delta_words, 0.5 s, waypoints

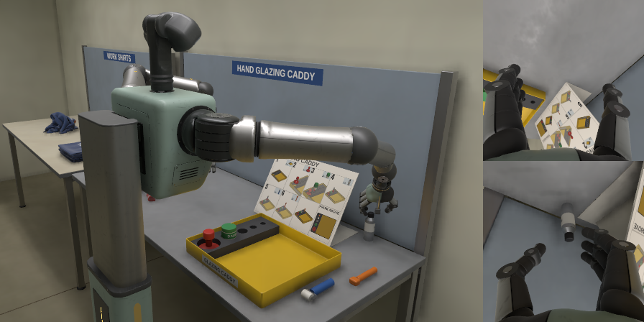R 502 612 1379, 16 82 55, -96 1 26, 58, tips 0 -38 145, 23 37 146, 0 37 146, -23 37 146. L -106 535 1686, 13 99 11, 35 -15 93, 126, tips 0 76 145, 23 -74 147, 0 -74 147, -23 -74 147. Base. Camera 772, 0 30 95, 100 -1 0

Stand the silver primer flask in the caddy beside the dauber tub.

R right 4 down 86 away 63 tipaway 0 open 1t500500500i500501500m500501500r500500501 L right 0 B500500500
